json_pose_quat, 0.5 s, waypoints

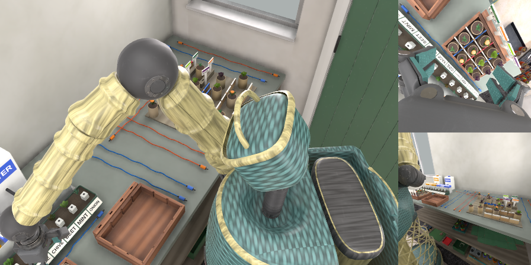R 635 -23 1050, 0 0 -100, 0 100 0, 112. Base. Camera 263 429 2060, -6 -66 -75, -100 9 1
{"arm": {"position": [0.635, -0.023, 1.050], "rotation": [0.000, 0.000, -1.000, 0.000], "gripper": 0.112}, "base": [0.000, 0.000, 0.000]}

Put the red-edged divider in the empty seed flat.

{"base": [0.000, 0.000, -0.296]}
